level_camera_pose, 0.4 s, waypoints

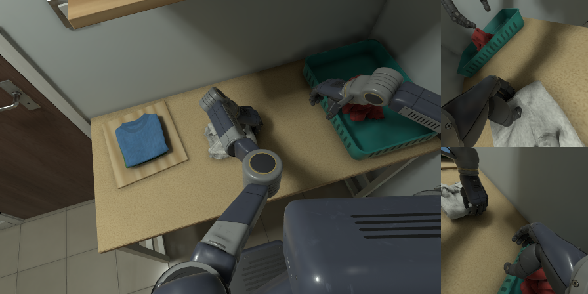R 257 724 498, 0 100 0, -50 0 87, 51, tips 15 14 124, 21 80 125, 4 80 125, -13 81 121, -28 82 110. L 27 870 507, -4 100 0, -98 -4 -20, 18, tips 15 -33 122, 21 -64 124, 4 -68 124, -13 -67 122, -28 -69 109. Base. Camera 1687, -8 88 46, 100 9 0
R564681374500600500450500587051t500500500i500500500m500500500r500500500l500500500 L507717377496600500402496480018t500500500i500500500m500500500r500500500l500500500 B500500500

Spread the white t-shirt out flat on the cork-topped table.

R564681375500600500450500587052 L507718377497600499402497481000t501483495i500509498m500508499r500505500l500504500
